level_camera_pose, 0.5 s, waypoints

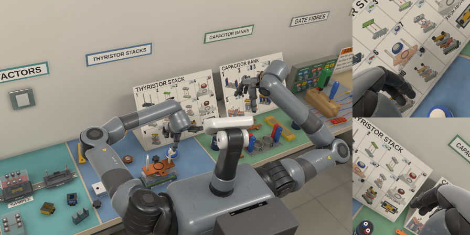R 343 806 1151, 0 100 0, -39 0 92, 96, tips 17 -13 122, 29 106 123, 6 107 125, -18 107 121. L 54 1017 1115, -6 100 -1, 24 0 -97, 68, tips 17 -4 124, 27 -89 125, 6 -89 124, -13 -41 67. Base. Camera 1126, 4 62 78, 100 -7 0
R586701538500600500461500592096t500500500i500500500m500500500r500500500 L514754529494600499524500403068t500500500i500500500m500500500r500500500 B500500500

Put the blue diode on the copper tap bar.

L515769534493600499525501403068r500500499
